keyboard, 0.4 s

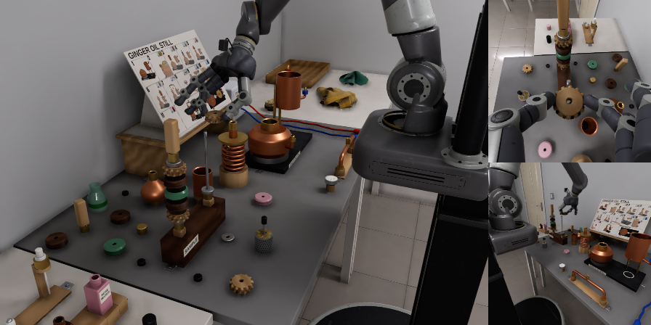R -71 385 1068, -37 73 -57, -85 -2 52, 44, tips 0 -35 176, 30 95 176, 0 32 178, -30 100 175. Base. Camera 1477, 0 44 90, 100 0 0

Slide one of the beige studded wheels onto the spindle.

> a19 f3 s33 e4 x15
